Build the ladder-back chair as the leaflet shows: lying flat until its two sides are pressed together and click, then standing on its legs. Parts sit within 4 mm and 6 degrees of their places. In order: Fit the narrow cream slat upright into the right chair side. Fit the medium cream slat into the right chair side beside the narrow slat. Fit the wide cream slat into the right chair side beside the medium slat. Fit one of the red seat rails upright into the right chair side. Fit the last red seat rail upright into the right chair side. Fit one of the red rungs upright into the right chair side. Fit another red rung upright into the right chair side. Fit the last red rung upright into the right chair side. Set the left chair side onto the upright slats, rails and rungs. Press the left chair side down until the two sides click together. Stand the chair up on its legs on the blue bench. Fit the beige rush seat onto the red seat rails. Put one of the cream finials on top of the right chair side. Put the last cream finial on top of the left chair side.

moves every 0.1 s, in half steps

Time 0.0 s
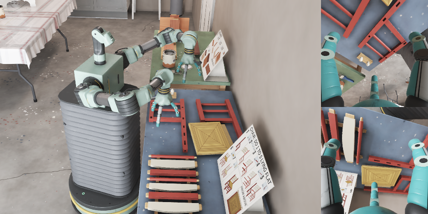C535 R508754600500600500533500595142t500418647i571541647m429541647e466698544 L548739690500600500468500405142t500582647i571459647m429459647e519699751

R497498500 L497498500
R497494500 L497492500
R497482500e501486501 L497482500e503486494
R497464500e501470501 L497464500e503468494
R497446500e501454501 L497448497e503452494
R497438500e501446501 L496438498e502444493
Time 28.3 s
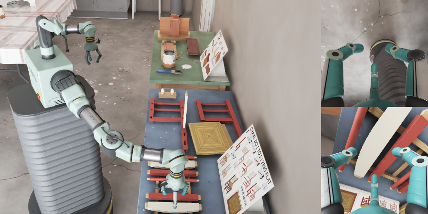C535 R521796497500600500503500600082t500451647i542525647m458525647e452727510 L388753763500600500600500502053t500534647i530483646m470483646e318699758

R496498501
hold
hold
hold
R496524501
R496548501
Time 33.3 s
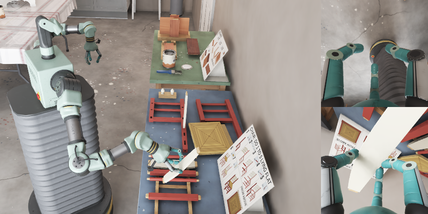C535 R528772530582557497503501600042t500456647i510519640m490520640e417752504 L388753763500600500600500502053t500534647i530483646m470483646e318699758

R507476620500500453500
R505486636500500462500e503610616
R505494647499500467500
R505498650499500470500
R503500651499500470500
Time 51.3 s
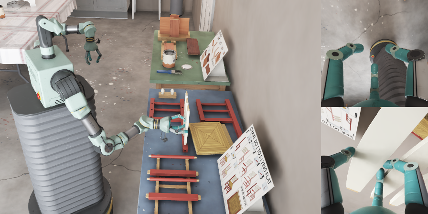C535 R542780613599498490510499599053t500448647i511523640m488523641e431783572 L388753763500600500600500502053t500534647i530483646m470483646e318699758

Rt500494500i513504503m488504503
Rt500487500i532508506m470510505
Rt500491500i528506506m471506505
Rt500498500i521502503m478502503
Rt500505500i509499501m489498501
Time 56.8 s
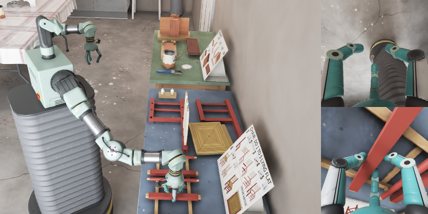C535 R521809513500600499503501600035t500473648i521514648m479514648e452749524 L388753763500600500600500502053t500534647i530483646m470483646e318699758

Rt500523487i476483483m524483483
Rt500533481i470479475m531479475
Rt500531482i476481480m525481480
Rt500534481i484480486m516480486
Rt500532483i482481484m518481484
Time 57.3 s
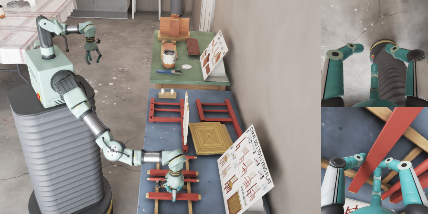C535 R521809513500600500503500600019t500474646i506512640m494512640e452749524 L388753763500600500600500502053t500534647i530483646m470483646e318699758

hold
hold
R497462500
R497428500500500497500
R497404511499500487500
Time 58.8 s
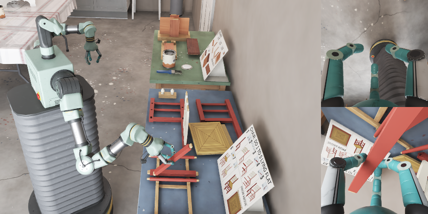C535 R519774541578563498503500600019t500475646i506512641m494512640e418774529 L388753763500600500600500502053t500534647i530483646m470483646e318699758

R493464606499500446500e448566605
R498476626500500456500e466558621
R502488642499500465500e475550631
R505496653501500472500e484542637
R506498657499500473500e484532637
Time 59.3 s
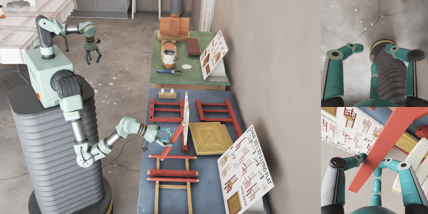C535 R520770571593538497503500600019t500475646i506512641m494512640e410787555 L388753763500600500600500502053t500534647i530483646m470483646e318698758

R506500657501500475500e481522634
R506500654499500473500
R506498654499500473500e487504603
R506500654499500473500e502498575
R506500654499500476500e521494549
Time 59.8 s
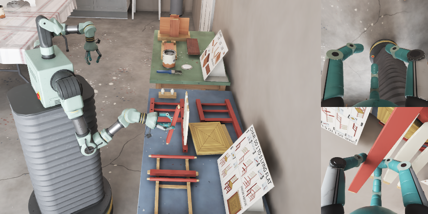C535 R522770606598519496504500600019t500475646i506512641m494512640e407790580 L387753763500600500600500502053t500534647i530483646m470483646e318699758

R507500656499498476500e543490536
R507500656499498476500e561484533
R509500654501498475500e575478536
R510498653501500480500e585470552
R512496652500500486500e583462576
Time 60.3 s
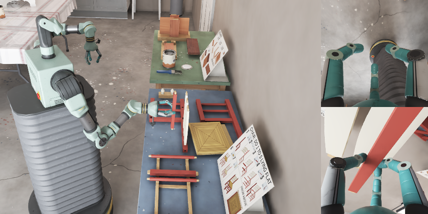C535 R525770641600502497503500600019t500475646i506512641m494512640e420786589 L388753763500600500600500502053t500534647i530483646m470483646e318698758

R514496652e577452595
R519496650e565442612
R531498634e558432613
R545504609501500501500e558424605
R569512573501502501500e563418586
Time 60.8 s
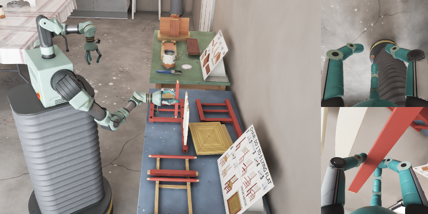C535 R532770671600500496504500600019t500475646i506512641m494512640e435774611 L388753764500600500600500502053t500534647i530483646m470483646e318698758

R587520539501504501500e570414574
R573516513
R540510501500502503500
hold
R499498496
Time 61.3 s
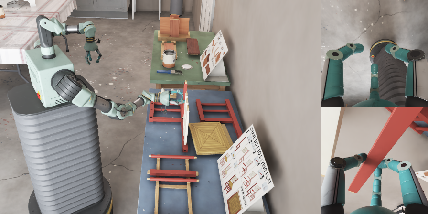C535 R544773674600500494506500600019t500475646i506512641m494512640e444762621 L388753763500600500600500502053t500534647i530483646m470483646e317699758

hold
hold
hold
hold
R502496493
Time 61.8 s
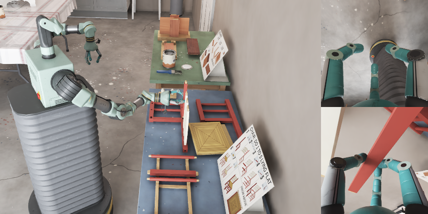C535 R544773674600501494506500600019t500475646i506512641m494512640e444762621 L388753763500600500600500502053t500534647i530483646m470483646e318699758

hold
hold
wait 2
R497500497
R497504497501502499500
R499508499501504499500
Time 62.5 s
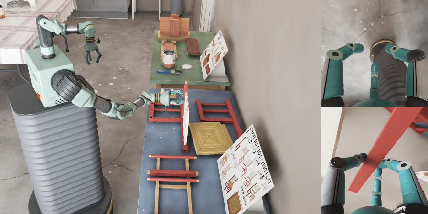C535 R544774674600500494506500600019t500475646i506512641m494512640e444762621 L388753763500600500600500502053t500534647i530483646m470483646e317699758

R499508499
R500508497
R499508496
R499508496
R497508497
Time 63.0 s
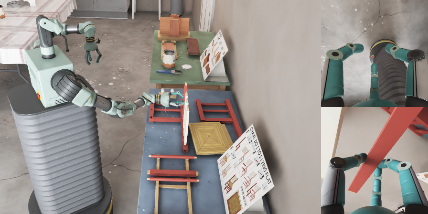C535 R544777674600500492508499600019t500475646i506512641m494512640e445760623 L388753763500600500600500502053t500534647i530483646m470483646e317699758

R499510496
R499510496
R499508496
R497506497
R497504497
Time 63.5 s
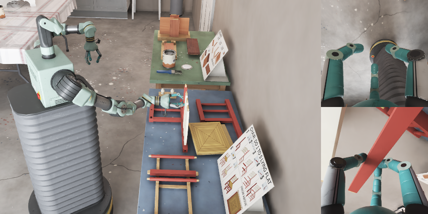C535 R544779674600500492508499600019t500475646i506512641m494512640e445759624 L388753763500600500600500502053t500534647i530483646m470483646e317699758

hold
hold
hold
Rt500520492i488489491m512489491
Rt500504499i498498499m502498499
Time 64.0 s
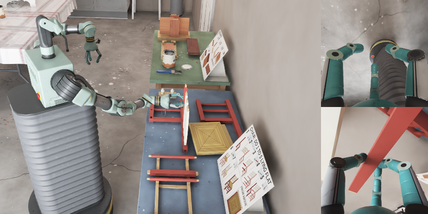C535 R544779674600499492508499600019t500474646i506512641m494512641e445758624 L388753763500600500600500502053t500534647i530483646m470483646e318699758

Rt500499500i501500500m499500500
Rt500498500i502501500m498501500
Rt500497499i503501500m497501500
Rt500495499i509504501m491504501
Rt500494500i516503504m485503504
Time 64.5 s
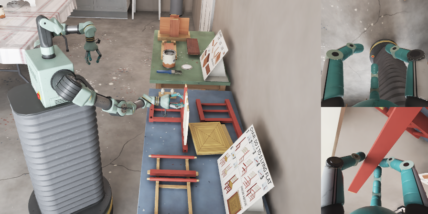C535 R544780674600500492508499600031t500469646i512515642m488515642e445759624 L388753763500600500600500502053t500534647i530483646m470483646e318699758

Rt500497500i515502504m486502504
Rt500501501i511500504m489500504
Ri506500502m494500502
R487496495i504500501m496500501
R460496496500498500500
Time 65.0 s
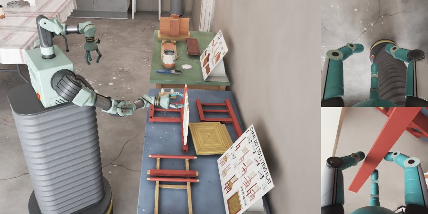C535 R543780674600500492508499600046t500468647i526516646m474516646e444759624 L388753763500600500600500502053t500534647i530483646m470483646e317698758

R432498495500494500500
R417496491500492500500
R423496471500494503500
R442494433500496511500
R463496394499498520500e467562399
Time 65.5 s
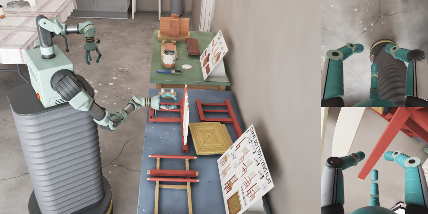C535 R528780668600505496504500600047t500468647i527516646m473516646e433774612 L387753763500600500600500502053t500534647i530483646m470483646e317699758

R478494366501500527500e476556385
R487492353501500530500
R490492347501500533500
R491492346501500533500
R490494347501500533500
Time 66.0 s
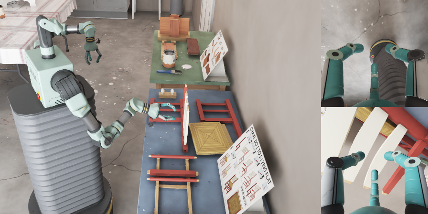C535 R524780636596529497503500600047t500468647i527516646m473516646e427784587 L388753763500600500600500502053t500534647i530483646m470483646e318699758

R490494347501500533500e490510408
R490496347502500534500e495502414
R493498350500502538500e505496427
R497502357502502545500
R502506366500502552500
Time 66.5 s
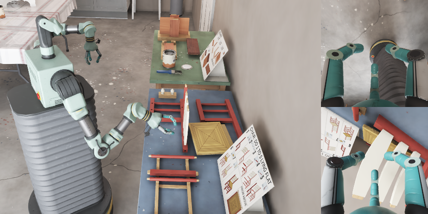C535 R522781603583555497504500600047t500468647i527516646m473516646e425785569 L388753763500600500600500502053t500534647i530483646m470483646e318699758

R505510371501500559500
R507514377501500565500
R509518379502500569500
R510518380501500571500
R510518380501500571500
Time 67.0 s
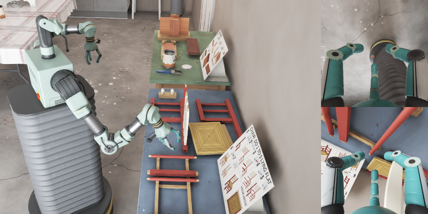C535 R522786576547588498504500600047t500468647i527516646m473516646e439780572 L388753763500600500600500502053t500534647i530483646m470483646e318699758

R510518380501500568500
R509516384500500564500e613410564
R508520396501500559500e606404548
R503532425500498547500e576428516
R500542450499498534500e539462477
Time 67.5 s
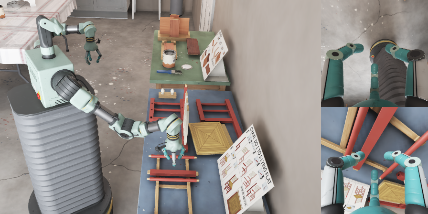C535 R523792554505600501503498600047t500468647i527516646m473516646e461762581 L388753763500600500600500502053t500534647i530483646m470483646e318699758

R498534472497500517500e511490471
R498516486e502498482
Re499502493
R499498499
hold
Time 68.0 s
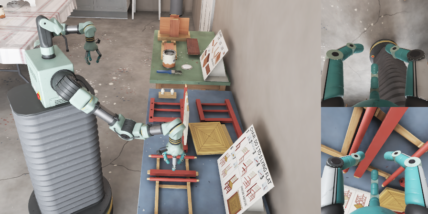C535 R523795552500600500503500600047t500468647i527516646m473516646e462761578 L388753763500600500600500502053t500534647i530483646m470483646e317699758

hold
hold
R497498500
hold
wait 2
R497526500
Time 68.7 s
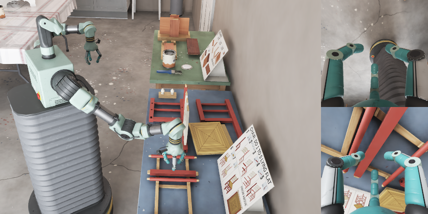C535 R523796552500600500503500600047t500468647i527516646m473516646e462761578 L388753763500600500600500502053t500534647i530483646m470483646e317699758

R497550500
R496560498
R497548497
R499538496
R499534499
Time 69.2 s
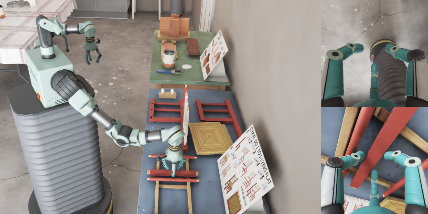C535 R522807552500600500503500600047t500468647i527516646m473516646e458766571 L388753763500600500600500502053t500534647i530483646m470483646e317699758

R499522499
hold
R499500499
hold
hold
Rt500509499i494496500m506496500
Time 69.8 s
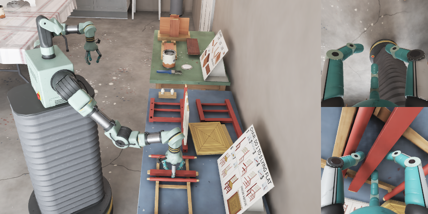C535 R522809552500600500503500600047t500469647i527516646m473516646e456767570 L388753763500600500600500502053t500534647i530483646m470483646e318699758

Rt500513499i490494500m509494500
Rt500513500m510494500
Rt500501499i498498499m500499499
Rt500512494i488490493m512490493
Rt500524487i475482483m525482483
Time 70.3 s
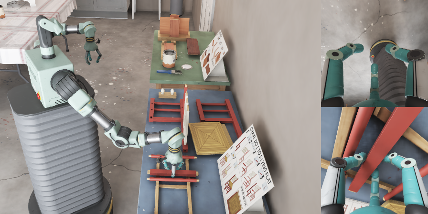C535 R522809552500600500503500600031t500474647i518513645m482513645e456767570 L388753763500600500600500502053t500534647i530483646m470483646e318699758

Rt500532482i469478476m532478476
Ri474481479m527481479
Rt500533481i481482483m520482483
Rt500533482i482482485m518482485
hold
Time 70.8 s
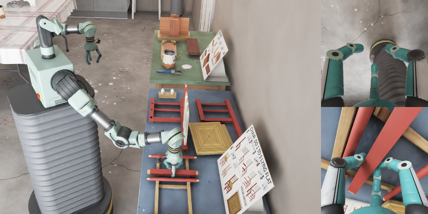C535 R522809552500600500503500600018t500474647i506511640m494511640e456767570 L388753763500600500600500502053t500534647i530483646m470483646e317699758

hold
hold
Re502498490
R499496499e498500472
Re494500453
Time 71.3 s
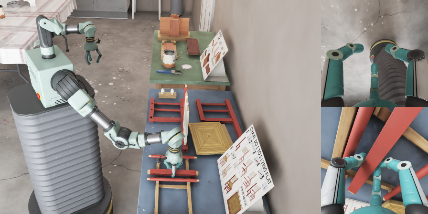C535 R522809552500600500503500600018t500474647i506511640m494511640e456767568 L388753763500600500600500502053t500534647i530483646m470483646e317698758

Re493498443
Re494494439
Re495490436
Re497484433
Re499480432
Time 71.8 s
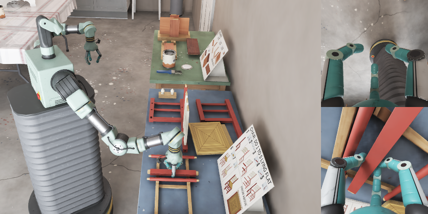C535 R522809552500600500503500600018t500474647i506511640m494511640e454766555 L388753763500600500600500502053t500534647i530483646m470483646e317699758

Re502474432
Re503470434
R499496499e506464436
Re507460441
Re510458446
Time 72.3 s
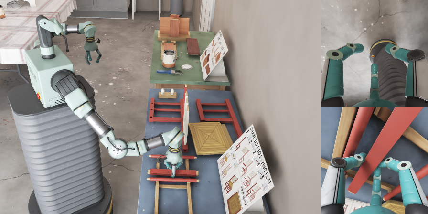C535 R522809552500600500503500600018t500474647i506511640m494511640e454759540 L388753763500600500600500502053t500534647i530483646m470483646e318698758

Re511456451
Re514454454
Re515450458
Re517450462
Re518448469
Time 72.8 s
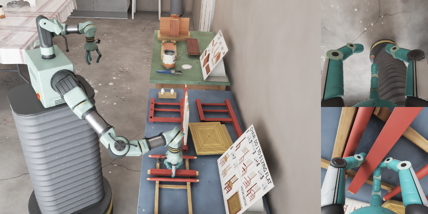C535 R522809552500600500503500600018t500474647i506511640m494511640e456749529 L388753763500600500600500502053t500534647i530483646m470483646e318699758

Re519450474
Re518450478
R497486500e517452481
R497456500e513452479
R497424503502500496500
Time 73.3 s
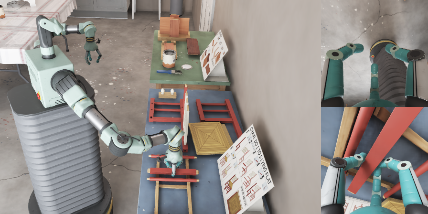C535 R522805552501600500504500600018t500474647i506511640m494511640e459738523 L388753763500600500600500502053t500534647i530483646m470483646e318698758

R495408513500498486500
R492412527499498473500
R488424545500500456500
R484434559499500443500
R483438569500500434500
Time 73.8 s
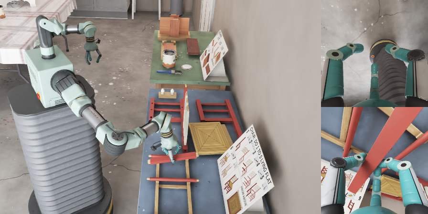C535 R522789560529596498503501600018t500474647i506511640m494511640e455728513 L388753763500600500600500502053t500534647i530483646m470483646e318699758

R481440573500498431500
R481440573500498431500
R483442575500498431500
R485444575500500431500e487578527
R485448580502498432500
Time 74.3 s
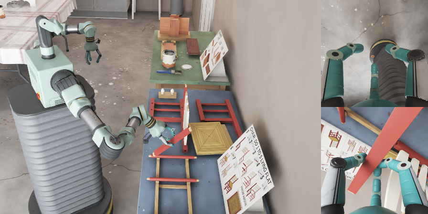C535 R520776577573568498502501600018t500474647i506511640m494511640e451732512 L388753763500600500600500502053t500534647i530483646m470483646e318699758

R484456590503496434500
R482468606504492438500
R478482625504488444500
R479492641504484446500
R479498649504482449500e499584609
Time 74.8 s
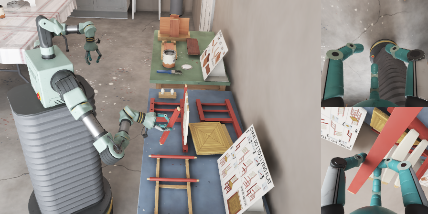C535 R517770603595531506494499600018t500474647i506511640m494511640e448757529 L388753763500600500600500502053t500534647i530483646m470483646e318699758

R478500651504482449500e501568609
R475500645504486455500e501560615
R468502638502492462500e494558624
R463502626502504473500e484556634
R456504616500512483500
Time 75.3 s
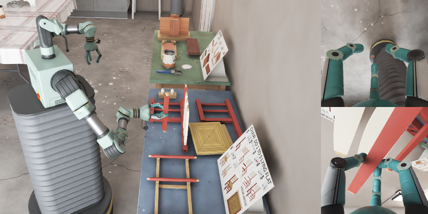C535 R512770634599502511489500599018t500474647i506511640m494511640e447771555 L388753763500600500600500502053t500534647i530483646m470483646e318699758

R453504608500520492500
R449506603500526497500
R448506599501528499500
R448506599501530501500e439512663
R449506598501528501500e441496661
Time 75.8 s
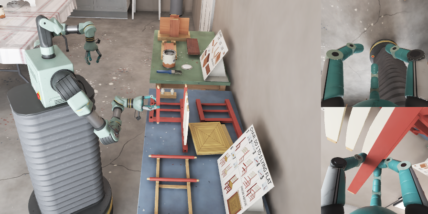C535 R501772657600500491509500600018t500474647i506511640m494511640e436780589 L387753763500600500600500502053t500534647i530483646m470483646e318698758

R449504601501530501500e442478663
R448506599500528500500e445460660
R452504589500526500500e455448645
R469500557500516500500e474458594
Re490478545
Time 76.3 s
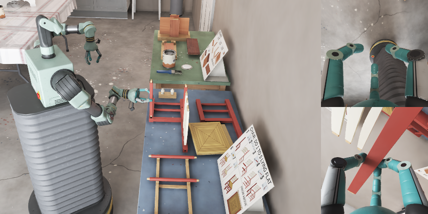C535 R492773676596499473527500596018t500474647i506511640m494511640e425773621 L387753764500600500600500502053t500534647i530483646m470483646e318698758

R497498500
hold
hold
hold
hold
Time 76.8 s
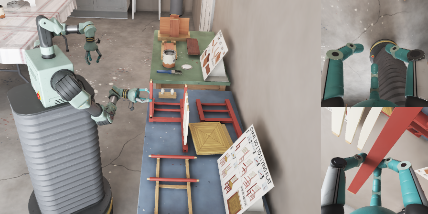C535 R492773676596500473527500596018t500474647i506511640m494511640e425772622 L388753763500600500600500502053t500534647i530483646m470483646e318698758

R500500497
R500504497500498500500
R502508496
R500508497
R500508497500498500500
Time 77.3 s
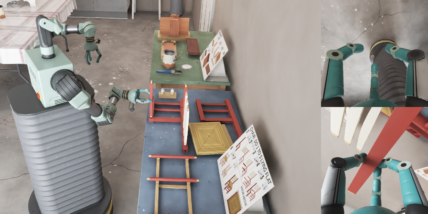C535 R492775676596500474526500596018t500474647i506511640m494511640e425772621 L388753763500600500600500502053t500534647i530483646m470483646e318698758

R499510499
R500510497
R500510497
R500510497
R499510496
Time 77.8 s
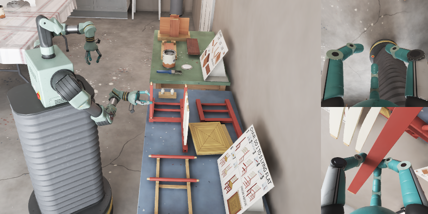C535 R492778676597500474526500597018t500474647i506511640m494511640e425773621 L388753763500600500600500502053t500534647i530483646m470483646e318698758

R497510497
R497510497
R499506499
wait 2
Ri481484484m520484484
Rt500528485i485487488m515487488
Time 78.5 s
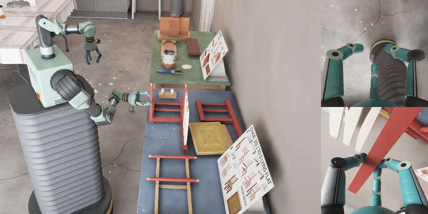C535 R492780676597499474526500597018t500474647i506511640m494511640e424773622 L388753763500600500600500502053t500534647i530483646m470483646e318698758

Rt500513494i500496499m500496499
Rt500498499i515505505m485505505
Rt500494500i520507506m480507506
Rt500493500i522507506m478507506
Ri516502503m483502503
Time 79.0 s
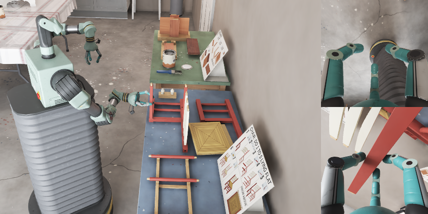C535 R492780676597500474526500597043t500469646i523518646m477518646e424773622 L388753763500600500600500502053t500534647i530483646m470483646e318698758

Rt500498500i506499501m494498501
Rt500501500i500497500m500497500
Re511494503
Re521490502
Re528488504
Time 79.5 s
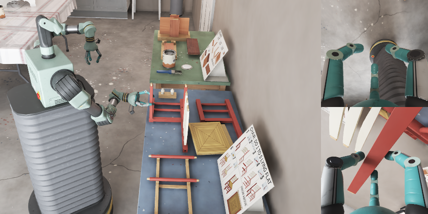C535 R492780676597500474526500597048t500468647i528516647m472516647e426772621 L387753763500600500600500502053t500534647i530483646m470483646e318698758

Re528486504
R492498500
R467498503e494494511
R450496500501496501500t500501500i497499499m503499499e485510495
R450492476501482501500t500508498i490494496m511494496e501530446
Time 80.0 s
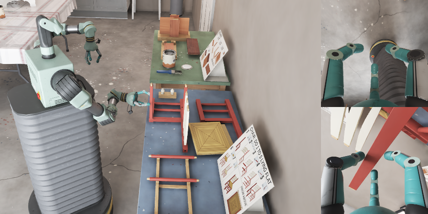C535 R488780677597500475525500597047t500469646i527516647m472515647e427772621 L388753763500600500600500502053t500534647i530483646m470483646e318698758

R465492445501468501500t500502500i497498499m504498499e531544390
R482490417500456503500t500509497i490494496m511494496
R495488405500450503500t500497501i504502502m496503502
R507488394500450506500t500497501
R518488389498452510500e595468319
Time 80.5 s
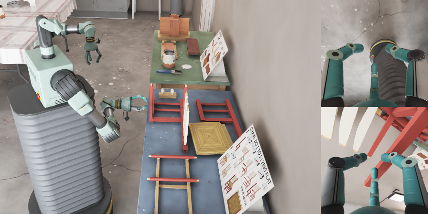C535 R484778662600503506494500600037t500472646i523513646m478513646e439778589 L388753763500600500600500502053t500534647i530483646m470483646e318698758

R543488385498466518500i503502501e588450334
R569488384495484527500e576440356
R588490386493498534500e561436378
R596492386492504538500e555428387
R595494385492506538500e550420390
